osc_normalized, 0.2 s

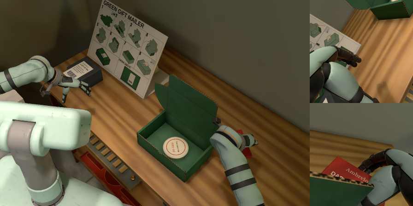R 534 -341 946, 32 20 -93, 55 -84 1, 49, tips 13 10 104, 18 72 105, 3 73 105. L 474 287 967, 0 0 -100, -74 68 0, 81, tips 13 11 103, 18 -89 104, 4 -90 105. Base. Camera -122 -329 1865, 59 28 -76, 41 -91 -1

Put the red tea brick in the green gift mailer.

[-0.154, 0.310, -0.009, -0.003, -0.012, 0.249, 0.14, -0.001, -0.006, 0.000, 0.002, 0.007, 0.000, 0.000, 0.000, 0.000, 0.000, 0.000, 0.000, 0.000, 0.000, 0.000, -1.00, 0.000, 0.000, 0.000, 0.000, 0.000, 0.000, 0.000, 0.000, 0.000, 0.000, 0.000, 0.000]
